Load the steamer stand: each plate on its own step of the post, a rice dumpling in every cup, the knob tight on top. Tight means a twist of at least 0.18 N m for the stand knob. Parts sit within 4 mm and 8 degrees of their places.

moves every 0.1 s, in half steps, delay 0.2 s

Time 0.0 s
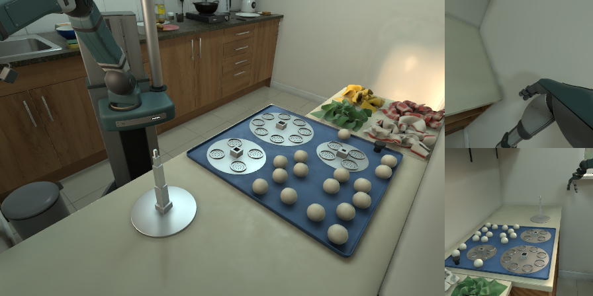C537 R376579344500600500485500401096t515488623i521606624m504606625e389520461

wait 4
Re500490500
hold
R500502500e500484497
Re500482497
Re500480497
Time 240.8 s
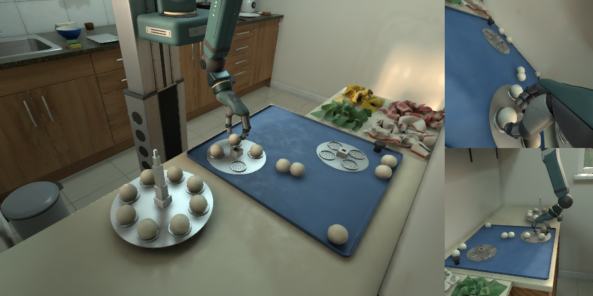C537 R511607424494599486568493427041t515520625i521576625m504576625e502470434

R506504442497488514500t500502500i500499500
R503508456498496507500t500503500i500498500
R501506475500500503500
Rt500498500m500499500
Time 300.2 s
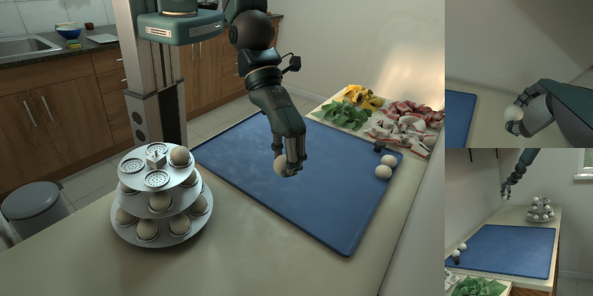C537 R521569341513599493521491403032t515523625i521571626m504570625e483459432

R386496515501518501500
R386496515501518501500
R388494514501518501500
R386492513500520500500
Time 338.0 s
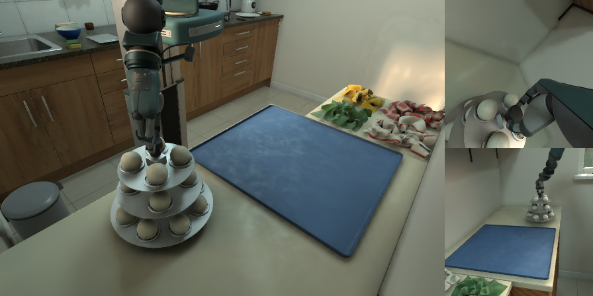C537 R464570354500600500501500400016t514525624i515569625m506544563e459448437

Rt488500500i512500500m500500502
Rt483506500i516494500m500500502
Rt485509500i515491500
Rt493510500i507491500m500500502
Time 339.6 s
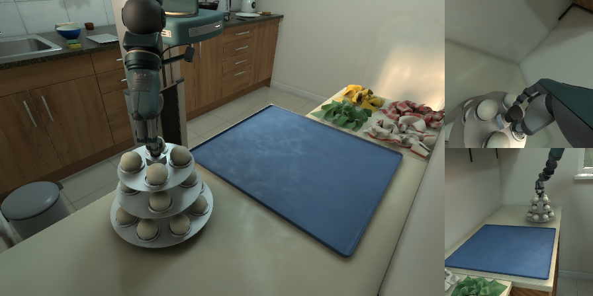C537 R464570354500600500501500400015t509526625i519568625m506544570e459448437

Rt503497500i498503500
Rt502496500i500504500
Rt498497500i503503500
Rt491500500i509500500
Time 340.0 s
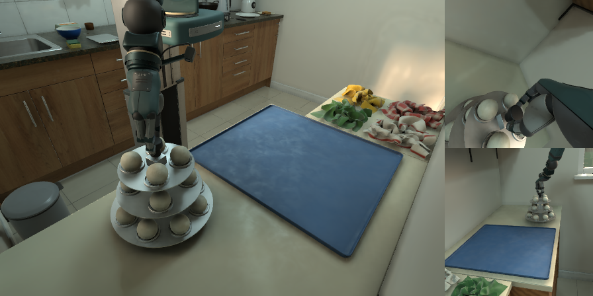C537 R464570354500600500501500400019t514523625i515571625m506544570e459448437

Rt484505500i515496500
Rt483509499i516492500
Rt489510499i510491499
Rt499511500i501490499
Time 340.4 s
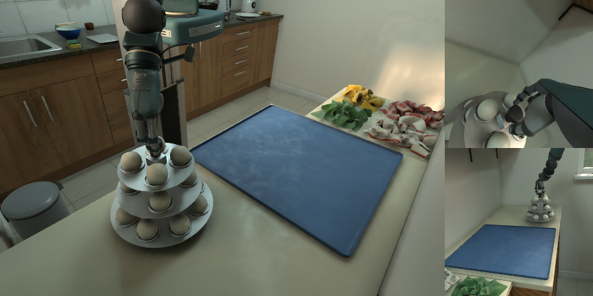C537 R464570354500600500501500400016t500525625i529569625m506544570e459448437

Rt508512500i495488498
Rt511512499i493488497
Rt510507500i494492498
Rt511505500
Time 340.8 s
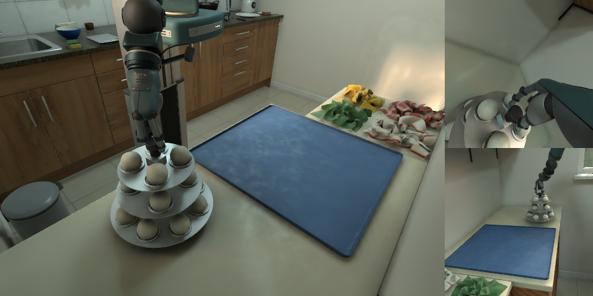C537 R464570354500600500501500400003t498534625i531560625m506544570e459448437

Ri493493497
Rt513506499i493493497
Rt514507498i492493496
Rt514508498i492493497
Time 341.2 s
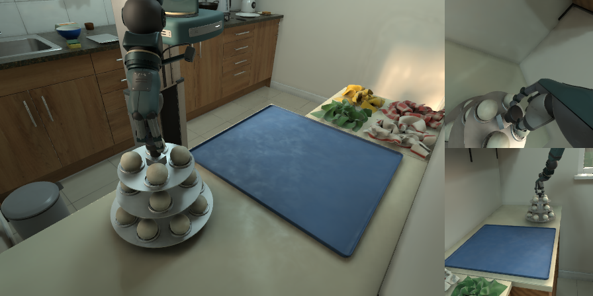C537 R464570354500600500501500400008t500530625i527563625m506544570e460448437

Rt514510497i492492497
Rt513511497i494490497
Ri496489497
Rt504499500i497502500
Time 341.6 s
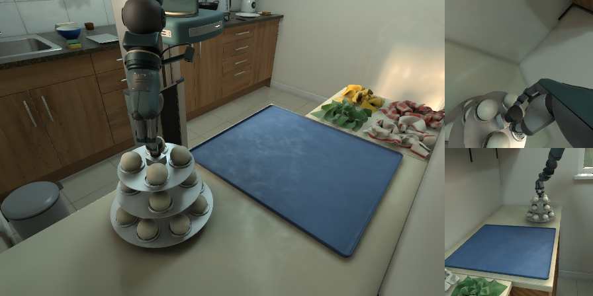C537 R464570354500600500501500400015t510526625i518568625m506544570e459448437

Rt502496500i499505500
Rt500496500i501505500
Rt495498500i507502500
Rt487502500i513497500
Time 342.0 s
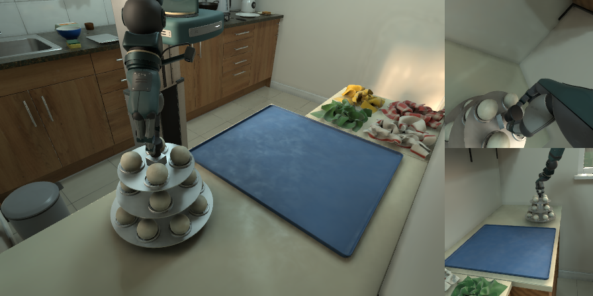C537 R464570354500600500501500400020t513522625i515572625m506544570e460448437

Rt483507500i516493500
Rt486510499i512491499
Rt495511499i505491499
Rt504512499i497489498
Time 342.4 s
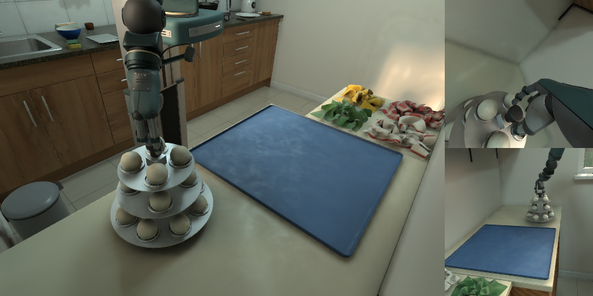C537 R464570354500600500501500400014t497526625i532567625m506544570e460448437

Rt509512500i493488498
Rt511507500i494491498
Ri495492498
Rt511506499i494493497
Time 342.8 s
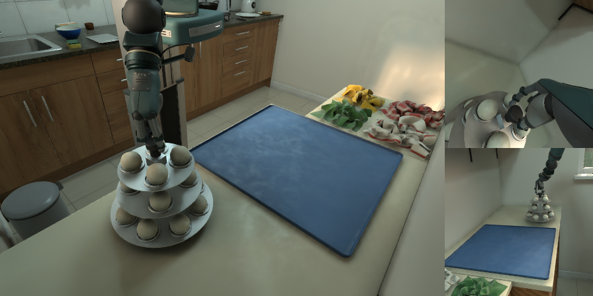C537 R464570354500600500501500400004t498533624i530561625m506544570e459448437

Rt512506499i493493497
Rt513507499i492494497
Rt514508498i492493497
Rt514509498i492492497
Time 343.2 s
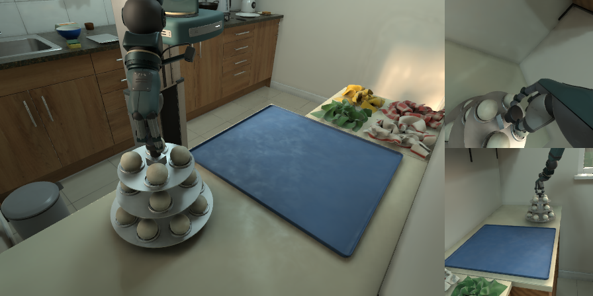C537 R464570354500600500501500400010t502529625i526564625m506544570e460448437

Rt513511497i493491497
Rt511512497
Rt505500500i496501500
Rt503497500i498504500
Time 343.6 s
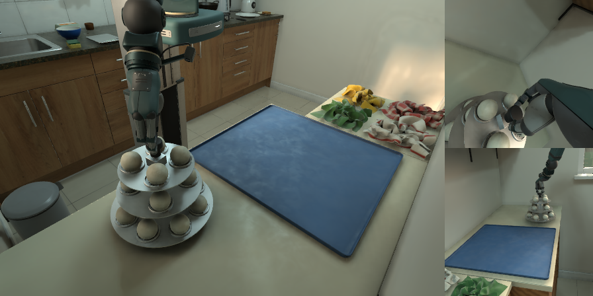C537 R464570354500600500501500400015t511526625i516568625m506544570e459448437

Rt502496500i500505500
Rt498497500i504503500
Rt490500500i511499500
Rt484505500i516494500
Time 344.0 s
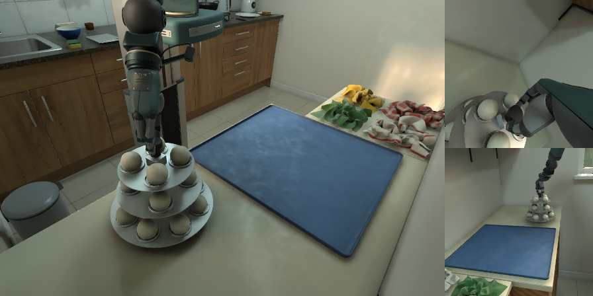C537 R464570354500600500501500400021t514522625i516573625m506544570e460448437

Rt483509499i515491500
Rt491510499i508491499
Rt501512499i500490498
Rt509513500i494488498
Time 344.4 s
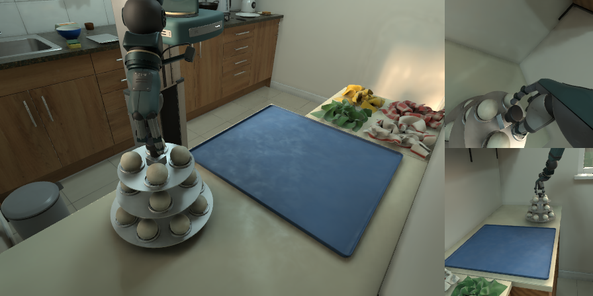C537 R464570354500600500501500400011t495528625i533565625m506544570e459448437

Rt510512499i493489497
Rt510507500i494492498
Rt511506500i494493497
Rt512506499i493493497
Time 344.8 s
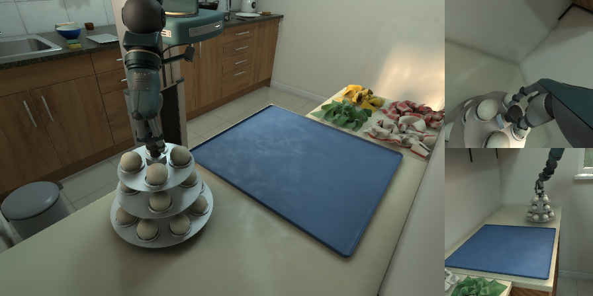C537 R464570354500600500501500400004t498533624i531561625m506544570e459448437

Rt513506499i492494497
Rt514507498i492493497
Rt514509498i492492497
Rt513510497i493491497
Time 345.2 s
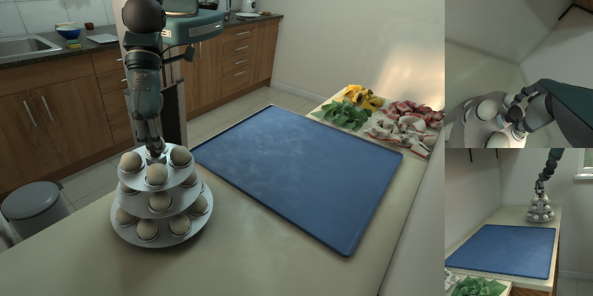C537 R464570354500600500501500400012t503528625i525565625m506544570e460448437

Rt512512497i494490497
hold
Rt503498500i498503500
Rt501496500i499505500
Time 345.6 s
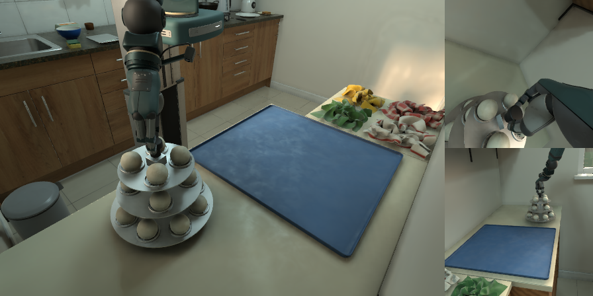C537 R464570354500600500501500400016t513525625i515568625m506544570e459448437

Rt499496500i502505500
Rt493499500i508501500
Rt485503500i514496500
Rt482508500i516492500
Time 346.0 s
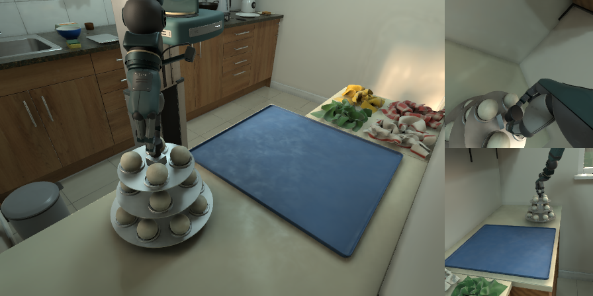C537 R464570354500600500501500400022t512522625i517573625m506544570e460448437

Rt487509499i511491500
Rt497511499i503491499
Rt507512500i496489498
Rt510513500i493488497
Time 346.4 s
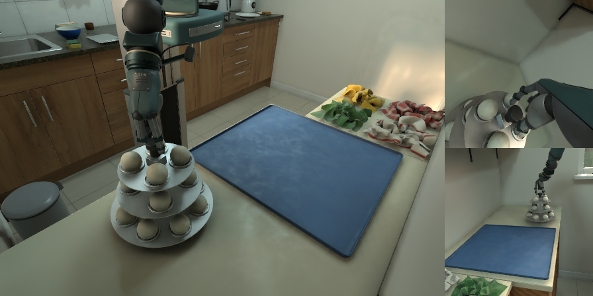C537 R464570354500600500501500400009t495530624i533563625m506544570e459448437

Rt511507500i494492497
R500502500
Rt512506499i494493497
Rt512506499i493493497
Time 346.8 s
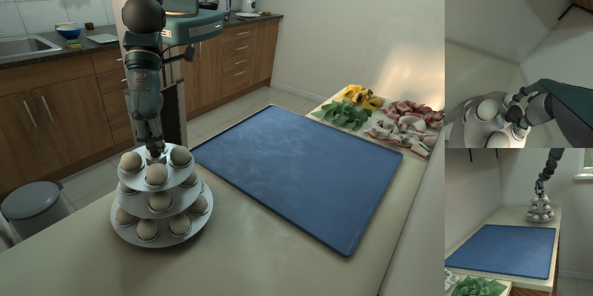C537 R464570354500600500501500400005t498532625i530562625m506544570e459448437

Rt513507498i492493497
Rt514508498i492492497
Rt513510497i492491497
Rt512511497i493490497
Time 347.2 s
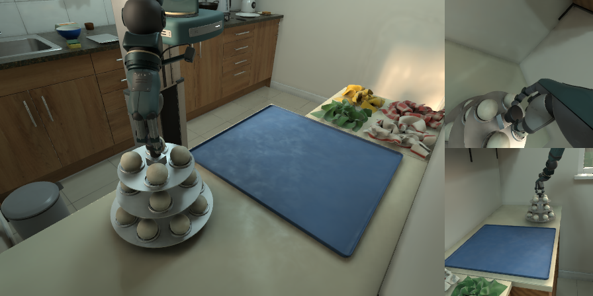C537 R464570354500600500501500400012t505528625i523566625m506544570e459448437

Rt510512497
Rt505499500i497502500
Rt502496500i499505500
Ri500505500
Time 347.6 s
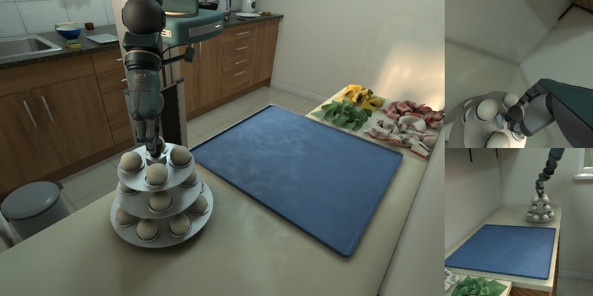C537 R464570354500600500501500400016t513525625i515568625m506544570e459448437

Rt495498500i505503500
Rt488501500i512498500
Rt483506500i516493500
Rt485509499i515491500
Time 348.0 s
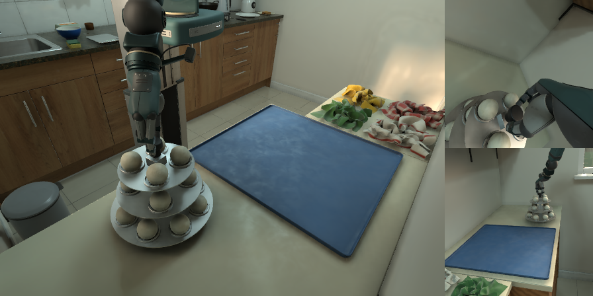C537 R464570354500600500501500400021t509522625i520572625m506544570e459448437

Rt494510499i507491499
Rt503512499i498490498
Rt509513500i493488497
Rt511508501i493491498
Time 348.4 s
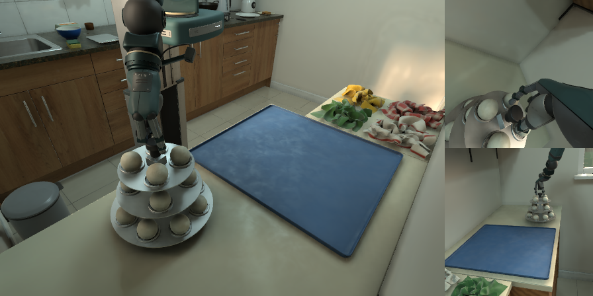C537 R464570354500600500501500400006t497532624i533562625m506544570e459448437

hold
Rt511506500i494493498
Rt511507499i493493497
Rt512507498i492493497
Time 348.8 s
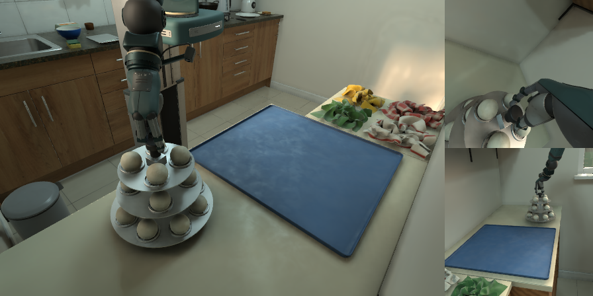C537 R464570354500600500501500400006t499532625i530562625m506544570e459448437

Rt513508497i492492496
Rt513509497i492492497
Rt513511497i494491497
Rt511512497i495490497
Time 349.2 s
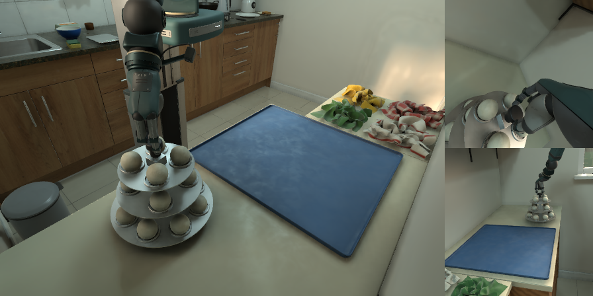C537 R464570354500600500501500400014t507527625i521567625m506544570e459448437

Rt505500500i496501500
Rt503497500i498503500
Rt501496500i499505500
Rt498497500i503503500
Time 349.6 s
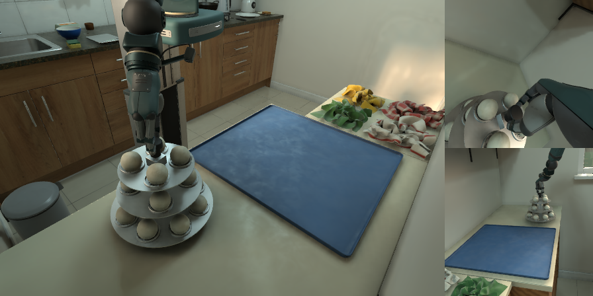C537 R464570354500600500501500400018t513524625i515570625m506544570e459448437

Rt491500500i509500500
Rt485505500i515495500
Rt483509499i516492500
Rt489510499i510491499
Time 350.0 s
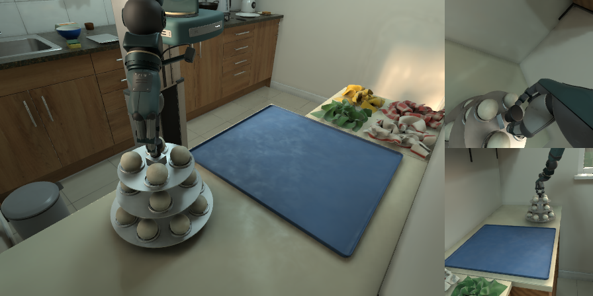C537 R464570354500600500501500400020t506522625i524571625m506544570e459448437

Rt499511500i501490499
Rt508512500i495488498
Rt510512499i492488497
Rt511507500i494492497
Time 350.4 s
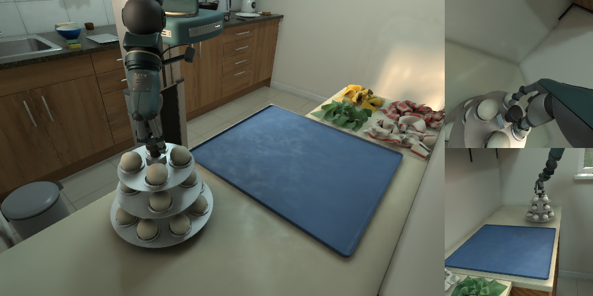C537 R464570354500600500501500400004t497533625i532561625m506544570e459448437

Rt511506500i494493497
Rt512506500i494493497
Rt513507499i493493497
Rt513507498i492493497
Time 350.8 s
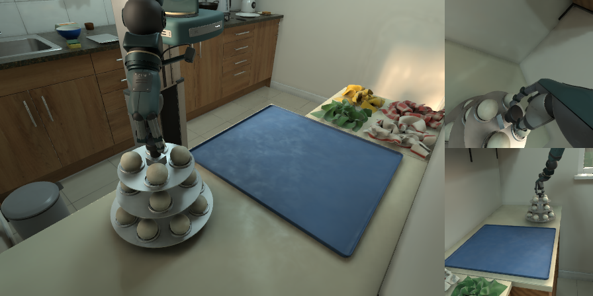C537 R464570354500600500501500400007t500531625i529562625m506544570e459448437

Rt514508498i492492497
Rt513510497i492491497
Rt512511497i494490497
Rt510512497i496489497
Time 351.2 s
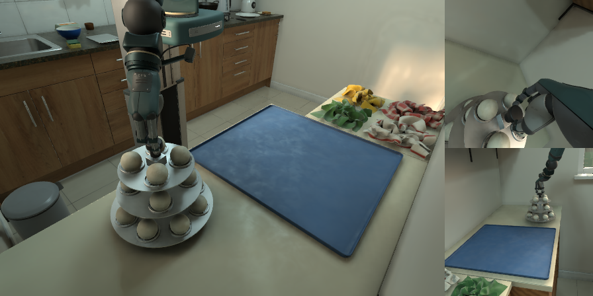C537 R464570354500600500501500400014t508526625i520567625m506544570e459448437

Rt504499500i497502500
Rt502496500i499505500
Rt500496500i501505500
Rt494498499i507502499
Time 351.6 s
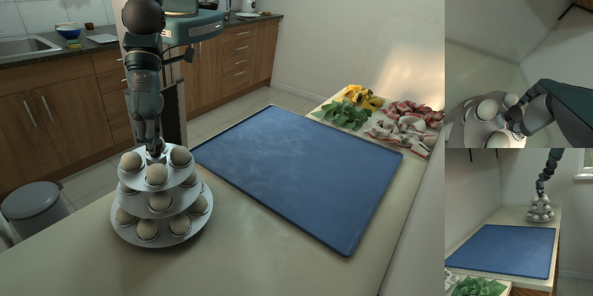C537 R464570354500600500501500400018t513524625i515570625m506544570e459448437

Rt487503500i513498500
Rt483507500i516493500
Rt487509499i513491500
Rt495510499i505490499
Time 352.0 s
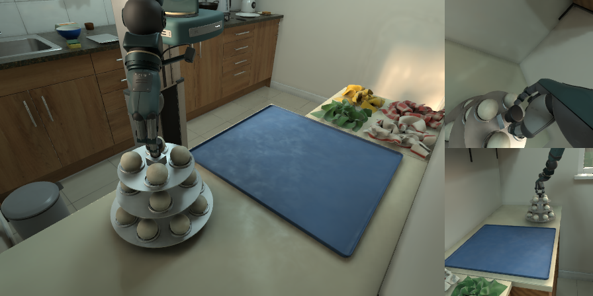C537 R464570354500600500501500400018t502524625i527570625m506544570e459448437

Rt504512499i497489498
Rt509513500i493488497
Rt511508501i494492498
Ri494493498
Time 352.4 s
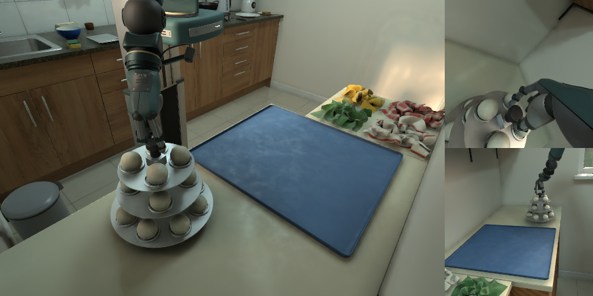C537 R464570354500600500501500400004t498533624i531560625m506544570e459448437

Rt511506500i494493498
Rt512506499i493493497
Rt512507498i492493497
Rt514508497i492493496
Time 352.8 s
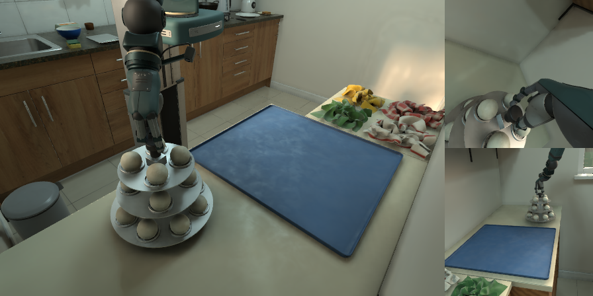C537 R464570354500600500501500400008t501530625i528563625m506544570e459448437

Rt513509497i492492497
Rt512511497i493491497
Rt511512497
Rt504500500i496501500
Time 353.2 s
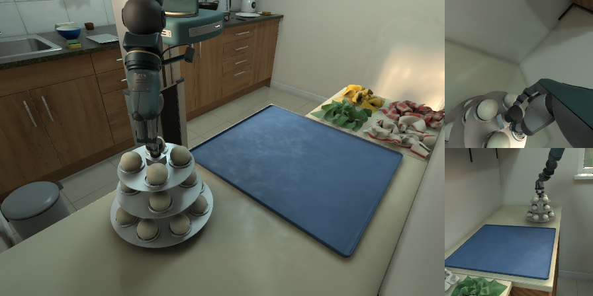C537 R464570354500600500501500400015t510526625i519567625m506544570e459448437

Rt502497500i498504500
Rt501496500i499505500
Rt497497500i504503500
Rt490500500i511499500
